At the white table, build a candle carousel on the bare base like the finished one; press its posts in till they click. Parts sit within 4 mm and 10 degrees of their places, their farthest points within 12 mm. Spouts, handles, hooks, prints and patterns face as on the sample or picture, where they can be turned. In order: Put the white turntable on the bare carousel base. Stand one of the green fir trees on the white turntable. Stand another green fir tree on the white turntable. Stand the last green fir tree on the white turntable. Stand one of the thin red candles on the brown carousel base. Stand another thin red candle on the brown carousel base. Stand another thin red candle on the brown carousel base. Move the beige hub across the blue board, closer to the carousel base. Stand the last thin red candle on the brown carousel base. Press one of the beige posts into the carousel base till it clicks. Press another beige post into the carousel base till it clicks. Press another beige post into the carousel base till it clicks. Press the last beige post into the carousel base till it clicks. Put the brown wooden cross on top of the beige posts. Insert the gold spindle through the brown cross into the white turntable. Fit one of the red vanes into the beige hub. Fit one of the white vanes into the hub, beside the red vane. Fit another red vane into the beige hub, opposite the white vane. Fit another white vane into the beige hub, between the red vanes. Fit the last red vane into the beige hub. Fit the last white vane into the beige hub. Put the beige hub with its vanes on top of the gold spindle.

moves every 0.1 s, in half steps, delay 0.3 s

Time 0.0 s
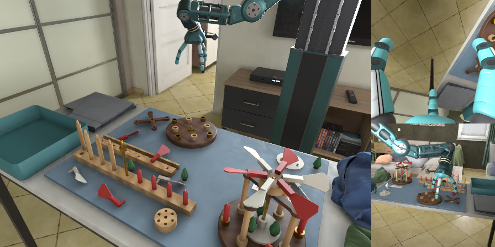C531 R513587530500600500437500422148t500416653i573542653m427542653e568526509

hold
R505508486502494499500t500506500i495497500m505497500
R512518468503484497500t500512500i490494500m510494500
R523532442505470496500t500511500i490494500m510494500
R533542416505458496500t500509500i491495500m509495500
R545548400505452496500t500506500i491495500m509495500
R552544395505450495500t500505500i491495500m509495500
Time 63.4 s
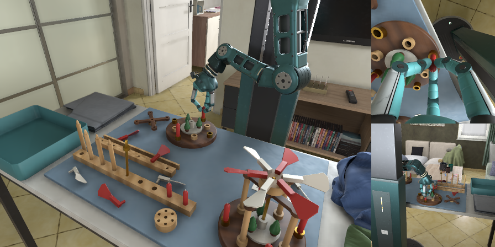C531 R522619473498600501600502506007t500488651i509505651m490506651e584566424

R502500499t500499500i500500501m500500501
Rt500499500i501500500m499500500
Rt500499499i501501499m499501499
Rt500499499i501501499m499501499
R499496498t500495500i506504500m495503500
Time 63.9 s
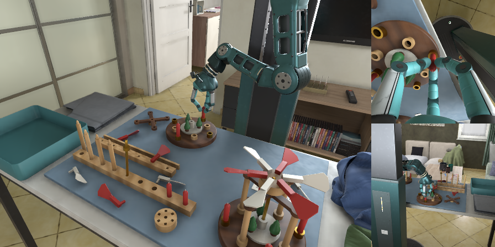C531 R523619473498600501600502506011t500486652i511506653m488507653e584566424

R499476498t500489501i511506500m490506500
R499456498i509505500m492505500
R500448492502494499500t500495501m495503501
R499450482503484497500i502501501
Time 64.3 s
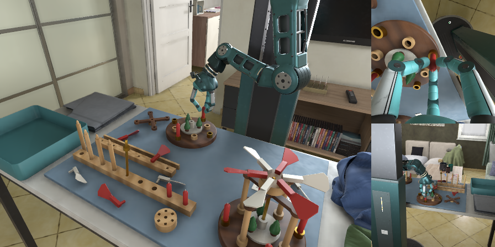C531 R523617473498600500600502506022t500480651i516509652m484510652e584566424

R495460460505468495500
R492472440505452495500
R487486423501440496500
R485496415496436495500
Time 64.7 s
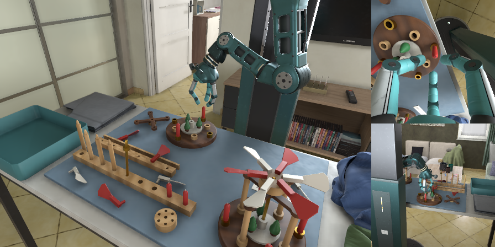C531 R522607469500600503598500518034t500475652i522513652m478513653e586566426

R483502414495434495500
R483506414493434496500
R482506412491434498500
R481506410491434498500
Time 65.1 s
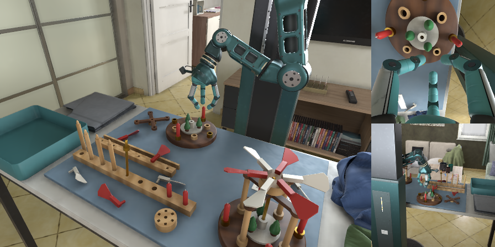C531 R520605452502600504580496560034t500475652i522513653m478513653e589566433

R481506408492434500500
R482508405494434502500
R482508403494434502500
R480506398494434502500
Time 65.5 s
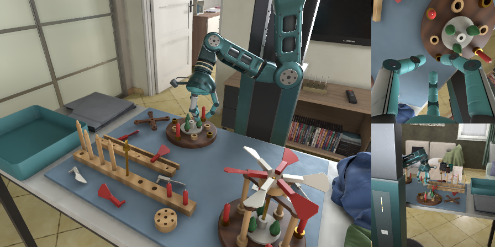C531 R516606433503600500543499590033t500475652i522513653m478512653e585568442

R480506389494434502500
R478508382494434500500
R479508377494438500500
R478508373494442502500
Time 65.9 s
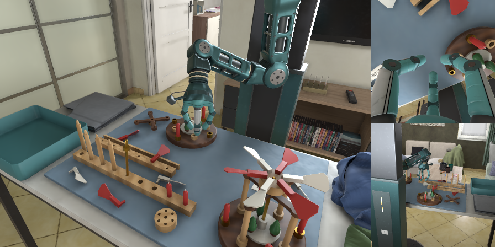C531 R513608411502600499496501600033t500475652i522512653m478512653e572570445

R478510373496450501500
R478512373496456499500
R478516382498466501500
R479518392501474502500
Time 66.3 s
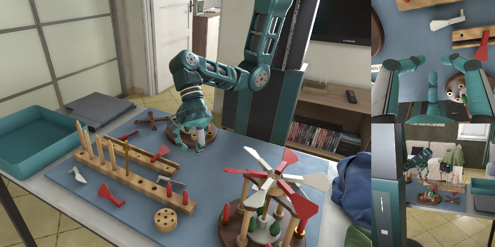C531 R509610385502600498455503589033t500475652i522512653m478512653e554568436

R482518418503484503500
R485516446502492506500
R491510475
hold
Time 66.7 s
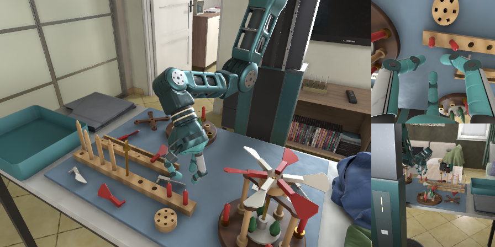C531 R505613363501600500438501578033t500475652i522512653m478512653e542563421

R500500500500500500500
hold
R500500500
R500502500t500503500i497498500m503498500
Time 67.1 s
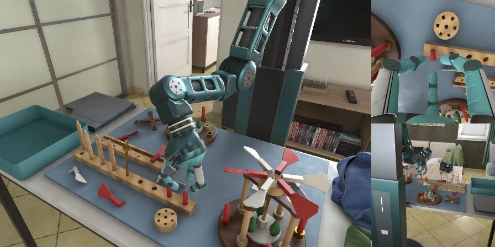C531 R504615360500600500437500577033t500475652i522512653m478512653e541562419

R500516500t500505500i495497500m505497500
R500530500t500505500
R500540500498498499500t500505500i495497500m505497500
R500542500t500505500i495497500m505497500
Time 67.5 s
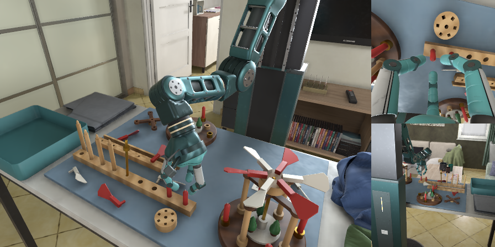C531 R504616360500600501437499577028t500478652i520511653m481511653e541562418

R500534500500500500500t500505500i495497500m505497500
R500522500t500505500i495497500m505497500
R500510500t500505500i495497500m505497500
R500504500t500505500i497498499m501499499
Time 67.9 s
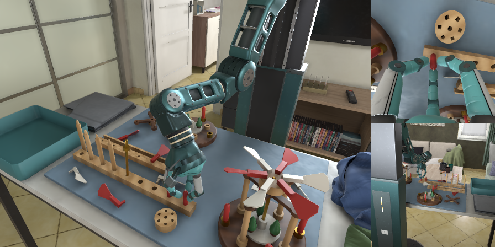C531 R504624360500600500436500577016t500484652i514508653m486508653e540561418

Rt500505497i492496495m508495495
Rt500510494i485492490m515491490
Rt500514491i480489486m521488486
Ri481489487m520489487
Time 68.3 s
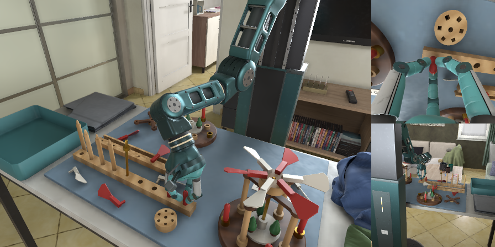C531 R504625360500600500436500577010t500487653i512507653m488507653e540561418

Ri481489488m519489488
Rt500513493
R500496500
R500478500
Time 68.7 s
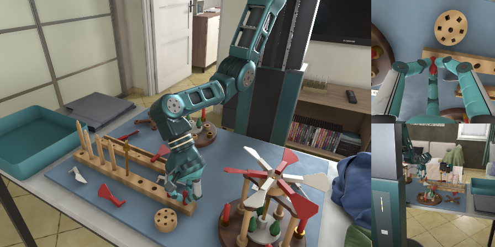C531 R504626360500600500436500577008t500488652i511506652m489506652e540561418

R501458502
R503454510
R506460523499502498500
R512474553499504498500
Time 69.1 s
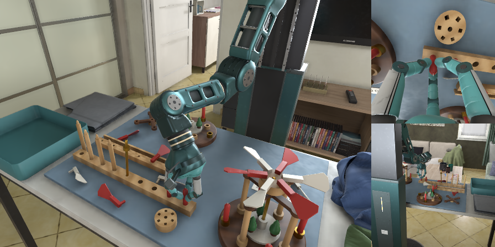C531 R504621360500600500436500577008t500488652i511506652m489506652e541562419

R518488582498508499500
R527496605498512499500
R532496616498516499500
R533498622500524500500
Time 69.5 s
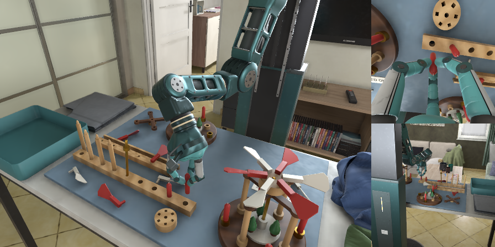C531 R506615370501600499439502579008t500488652i511506652m489506652e546565426

R533498620500532500500
R535498619499538498500
R535498619499546498500
R535498619502554499500
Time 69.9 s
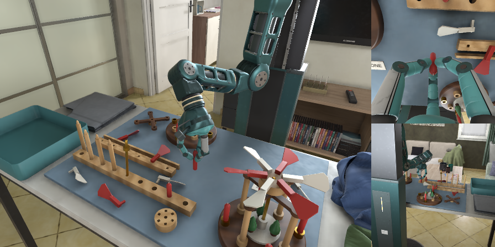C531 R513615395501600497453503588008t500488652i511506652m489506652e562570441

R534498615502560499500
R531498606504564499500
R528500594506564498500
R525504582508560498500
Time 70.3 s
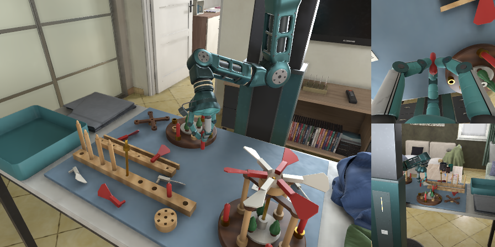C531 R520614420500600495488505599008t500488652i511506652m489506652e583568445

R521508571506554498500
R514510552506542498500
R510508535506530498500
R505504519504516499500
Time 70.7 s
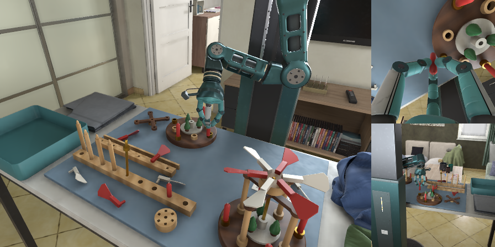C531 R526614438500600497531503595008t500488652i511506652m489506652e593565435

hold
Ri481490488
hold
R500502500
